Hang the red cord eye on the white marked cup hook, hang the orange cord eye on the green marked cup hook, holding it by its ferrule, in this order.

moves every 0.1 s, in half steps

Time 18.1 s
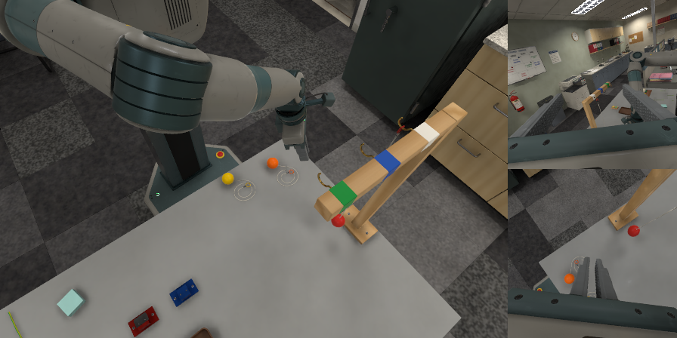C559 R536684368527596498491501400013e472565318 L578548421478508403404513523128e577625498

R470612537502460534500e526630510
R470612537499460535500e522644514 Le501500498
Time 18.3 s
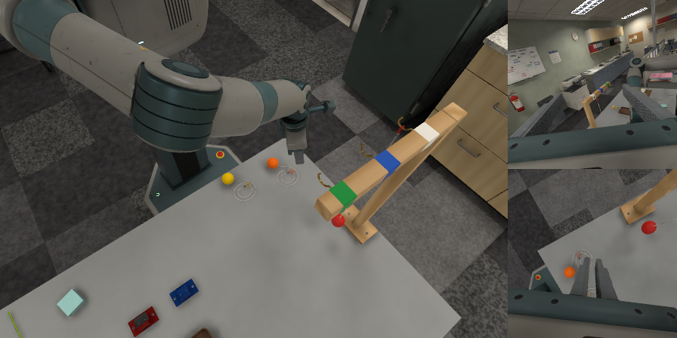C559 R534693371518598501502501400013e474575319 L578548421478508403404513523128e577625498

R472612538498460534500e522652528
R472610538496462533500e523650541
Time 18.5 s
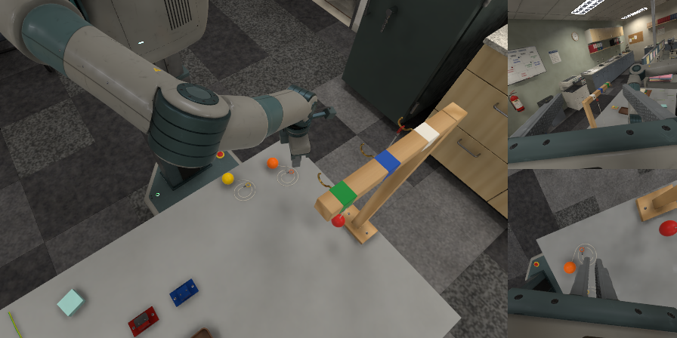C559 R532702373508600502513501401013e476586320 L578548421478508403404513523128e577625498

R473604534493464530500e519646550
R475594530492468527500e519628559
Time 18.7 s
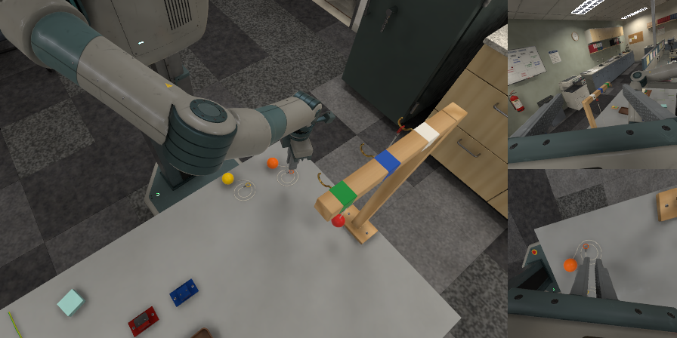C559 R531711376499600501523501403013e478598323 L578548421478508403404513523128e577625498

R480574524493474521500e516600556
R485552517495482515500e510570544
